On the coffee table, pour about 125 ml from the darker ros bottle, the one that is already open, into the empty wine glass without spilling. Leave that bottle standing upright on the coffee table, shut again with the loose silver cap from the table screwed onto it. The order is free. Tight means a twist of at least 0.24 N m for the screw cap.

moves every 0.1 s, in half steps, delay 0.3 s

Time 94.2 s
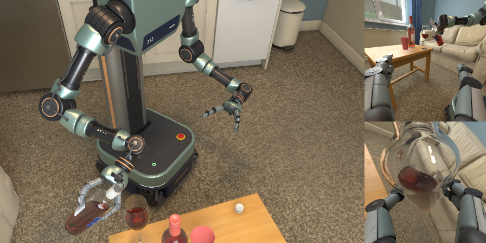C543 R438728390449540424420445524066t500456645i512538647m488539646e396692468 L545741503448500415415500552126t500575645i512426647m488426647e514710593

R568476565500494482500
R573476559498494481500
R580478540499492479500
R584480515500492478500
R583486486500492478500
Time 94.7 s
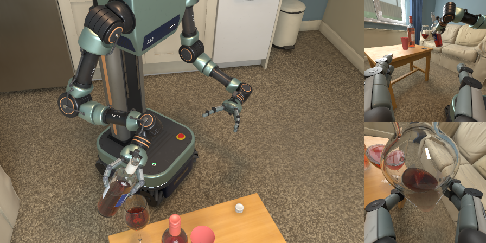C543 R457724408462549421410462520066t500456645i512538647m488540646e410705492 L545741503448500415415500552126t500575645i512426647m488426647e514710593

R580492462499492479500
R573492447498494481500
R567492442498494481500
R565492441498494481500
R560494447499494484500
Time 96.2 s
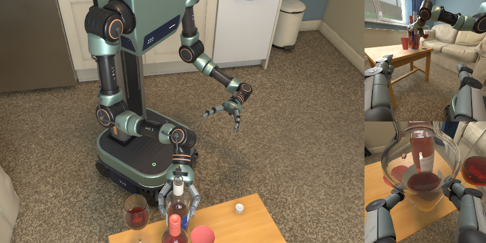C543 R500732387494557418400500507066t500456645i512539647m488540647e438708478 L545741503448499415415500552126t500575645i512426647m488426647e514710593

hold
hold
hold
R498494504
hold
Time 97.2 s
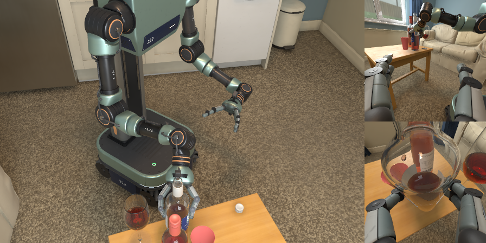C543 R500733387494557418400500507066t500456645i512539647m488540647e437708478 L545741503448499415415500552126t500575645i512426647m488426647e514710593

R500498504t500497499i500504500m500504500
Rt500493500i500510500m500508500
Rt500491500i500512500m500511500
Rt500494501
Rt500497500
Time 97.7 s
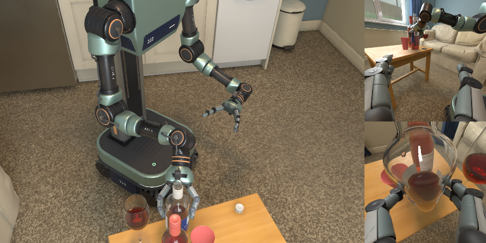C543 R500732387494557418400500507074t500452645i512543647m488544647e437708478 L545741503448499415415500552126t500575645i512426647m488426647e514710593

hold
hold
hold
hold
hold
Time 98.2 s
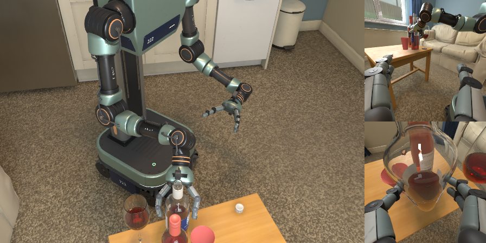C543 R500733387494557418400500507092t500445646i512554647m488554647e438708478 L545741503448499415415500552126t500575645i512426647m488426647e514710593

hold
hold
hold
hold
R501488521
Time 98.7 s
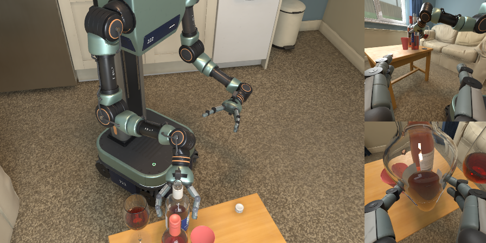C543 R500733387494557418400500507092t500445645i512554647m488554647e438708478 L545741503448499415415500552126t500575645i512426647m488426647e514710593

R501476543504498500500t500508500i500497500m500496500
R491470567513496502500t500516500i500489500m500489500
R476472580520494505500t500513500m500488500
R460488589532484512500t500507500i500489500m500488500
R450504591545476518500t500502500i500489500m500488500
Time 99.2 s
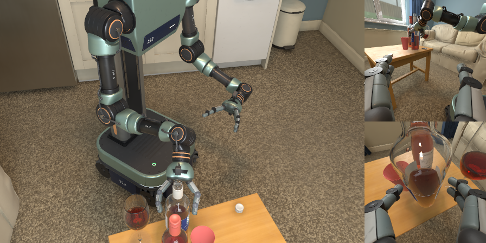C543 R500730394495559420400499506086t500449645i512552647m488552647e437709484 L545741503448499415415500552126t500575645i512426647m488426647e514710593

R458516580548468520500t500502500i500489500m500490500
R479524561544462520500t500503500i500495500m500495500
R507534535540458522500t500504500i500496500m500497500
R537540507538456521500t500505500
R570542481532456516500t500505500
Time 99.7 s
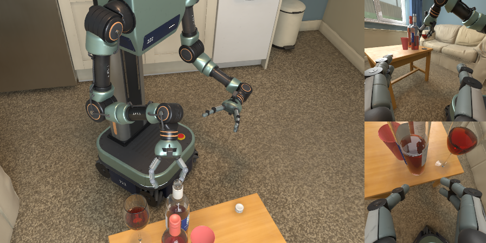C543 R490730417499583444402487482058t500459646i512535647m488534647e423708483 L545741503448499415415500552126t500575645i512426647m488426647e514710593

R593542466527458509500t500502499i500497499m500498499
R604534462522460504500t500508499i500493499m500493499
R607524464518464500500t500502500i500500499m500499500
R616516469513464497500i500502500m500501500
R619510477511462496500i500503500
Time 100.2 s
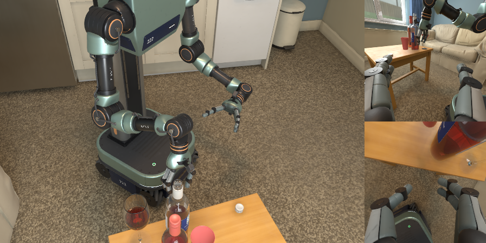C543 R507742415502596472421485441049t500465645i512532647m488532646e443706471 L545741503448499415415500552126t500575645i512426647m488426647e514710593

R618504487510462494500m500502500
R616498496510462494500
R603496504507464495500
R582498510505470494500
R555508510503478495500
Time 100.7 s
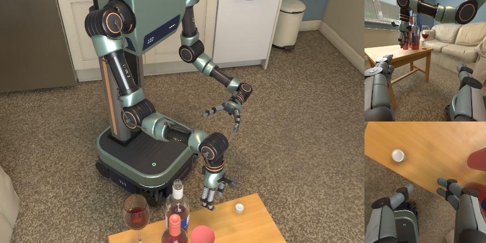C543 R539747409511599488447495415047t500467645i512532646m488531646e472694463 L545741503448499415415500552126t500575645i512426647m488426647e514710593

R532512507500486496500
R513508504
hold
hold
R497498501500500500500
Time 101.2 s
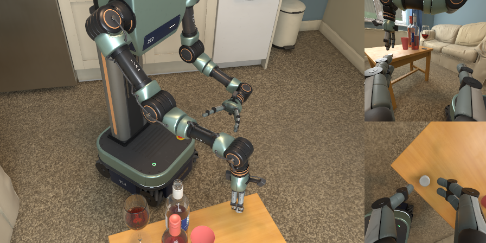C543 R557748411516599495467500406047t500467645i512532646m488532646e483686462 L545741503448499415415500552126t500575645i512426647m488426647e514710593

hold
R500500500
R498508499
R497518501
R496530503
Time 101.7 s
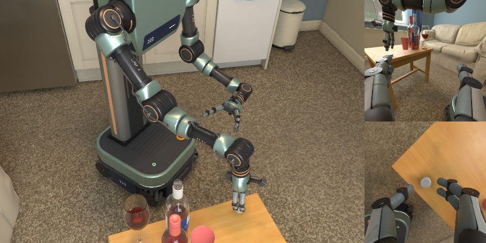C543 R557749411516598494467500405047t500467645i512532646m488532646e483686462 L545741503448499415415500552126t500575645i512426647m488426647e514710593

R499534502
R497532501
R497526501
R497520501
R499510502
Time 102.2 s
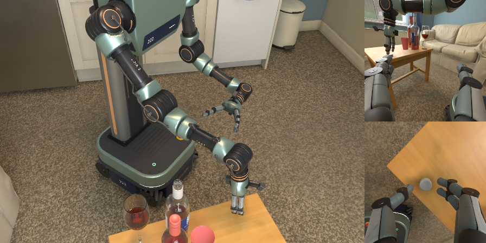C543 R557756411516599495467500406047t500467645i512532646m488532646e484685461 L545741503448499415415500552126t500575645i512426647m488426647e514710593

R499504502
hold
hold
Rt500504500i500496500m500496500
Rt500505500
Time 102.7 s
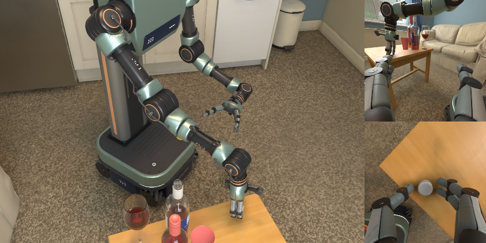C543 R556760411516598494467500406047t500467645i512532646m488532646e484685461 L545741503448499415415500552126t500575645i512426647m488426647e514710593

Ri500496500m500496500
Rt500505500i500496500m500496500
Rt500505500i500496500m500496500
Rt500505500i500496500m500496500
Rt500505500i500496500m500496500
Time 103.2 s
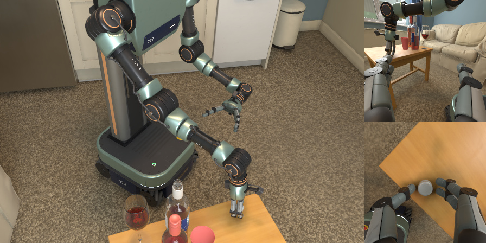C543 R556760411516598494467500406039t500472645i512528646m488529646e484685461 L545741503448499415415500552126t500575645i512426647m488426647e514710593

Rt500505500i500496500m500496500
Rt500505500i500496500m500496500
Rt500505500i500496500m500496500
Rt500499500i500501500
Rt500504498i500497499
